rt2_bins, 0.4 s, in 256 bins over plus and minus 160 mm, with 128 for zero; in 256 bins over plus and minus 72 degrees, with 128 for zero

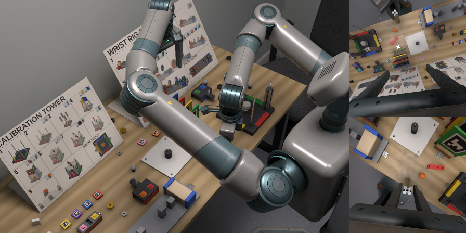R 363 67 102, 0 0 -100, 55 -84 0, 38. L 649 100 311, 0 0 -100, 0 100 0, 128. Base. Camera -248 848 1275, 53 -46 -71, -68 -73 -3

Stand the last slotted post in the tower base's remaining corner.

0 128 128 133 128 128 128 255 128 128 128 128 128 128 0 128 128 128
